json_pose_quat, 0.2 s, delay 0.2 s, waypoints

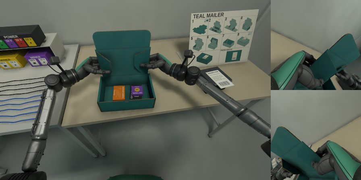R 598 -31 931, -3 99 -16, 100 4 6, 2, tips 15 34 123, 20 50 124, 4 51 124, -12 52 121, -29 51 109. L 579 126 929, 10 -98 -18, -99 -9 -8, 40, tips 15 -10 125, 21 -65 125, 4 -65 125, -13 -65 121, -27 -72 110. Base. Head 0 42. Camera 141 0 1279, 64 0 -77, 0 -100 0
{"right": {"position": [0.598, -0.031, 0.931], "rotation": [0.450, -0.514, -0.562, -0.466], "gripper": 0.002, "thumb": [0.015, 0.034, 0.123], "index": [0.020, 0.050, 0.124], "middle": [0.004, 0.051, 0.124], "ring": [-0.012, 0.052, 0.121], "little": [-0.029, 0.051, 0.109]}, "left": {"position": [0.579, 0.126, 0.929], "rotation": [0.410, 0.550, -0.537, 0.491], "gripper": 0.040, "thumb": [0.015, -0.010, 0.125], "index": [0.021, -0.065, 0.125], "middle": [0.004, -0.065, 0.125], "ring": [-0.013, -0.065, 0.121], "little": [-0.027, -0.072, 0.110]}, "base": [0.000, 0.000, 0.000], "head": [0.000, 0.734]}

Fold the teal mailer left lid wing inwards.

{"right": {"position": [0.597, -0.030, 0.925], "rotation": [0.450, -0.521, -0.560, -0.461], "gripper": 0.000, "thumb": [0.011, 0.063, 0.110], "index": [0.019, 0.032, 0.114], "middle": [0.005, 0.034, 0.113], "ring": [-0.012, 0.048, 0.118], "little": [-0.028, 0.049, 0.108]}, "left": {"position": [0.575, 0.126, 0.928], "gripper": 0.032, "thumb": [0.015, -0.012, 0.124], "index": [0.021, -0.059, 0.125], "middle": [0.004, -0.059, 0.125], "ring": [-0.013, -0.057, 0.121], "little": [-0.028, -0.064, 0.110]}, "base": [0.000, 0.000, 0.001], "head": [0.002, 0.734]}
